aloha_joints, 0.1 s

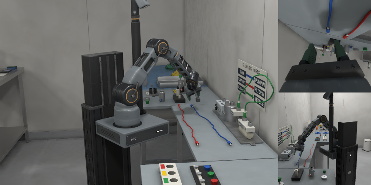R joints -89 38 97 69 30 48, -18 576 96, -46 49 -74, -38 -86 -34, 54. Torso joints 506. Base. Camera 1571 -1023 665, -78 58 -23, 60 80 -4
[-1.554, 0.655, 1.697, 1.198, 0.527, 0.846, 0.58, 0.506, 0.000, 0.000, 0.000]

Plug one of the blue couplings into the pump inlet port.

[-1.572, 0.757, 1.565, 1.192, 0.614, 1.018, 0.58, 0.506, 0.000, 0.000, 0.000]
